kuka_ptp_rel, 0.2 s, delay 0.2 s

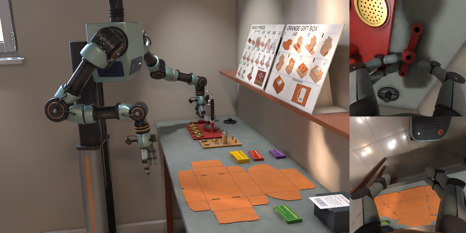R joints -45 7 137 4 -84 -85, 217 -250 80, 14 0 -99, 0 100 0, 74, tips 0 -46 145, 12 45 147, -12 45 147. L joints 10 51 48 54 -73 -95, 370 672 43, 0 0 -100, -47 88 0, 37, tips 0 28 129, 12 -26 131, -12 -27 131. Torso joints 889. Base. Camera 513 -1608 645, -13 96 -25, 99 13 -4

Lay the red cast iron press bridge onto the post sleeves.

R: PTP_REL {A1 0.03, A2 0.08, A3 -0.02, A4 0.06, A5 -0.01, A6 0.06}
R: GRIP(74.4)
L: PTP_REL {A1 -0.01, A2 0.00, A3 0.06, A4 -0.02, A5 -0.02, A6 0.05}
L: GRIP(37.0)
